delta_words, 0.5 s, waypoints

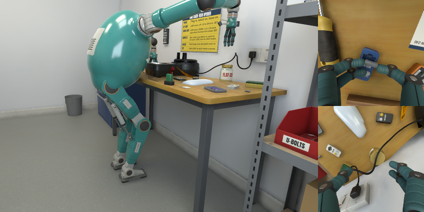R 440 -56 1351, 0 100 0, 2 0 100, 84, tips 0 -52 145, 12 50 147, -12 50 147. L -51 159 1906, 0 100 0, -56 0 83, 21, tips 0 19 129, 12 -20 130, -12 -16 129. Base. Camera 936, 1 26 97, 100 -3 0

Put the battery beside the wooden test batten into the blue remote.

R right 0 open 1t500500500i500500500m500500500 L left 2 down 12 near 2 open 2t500502500i500498500m500499500 B500500500
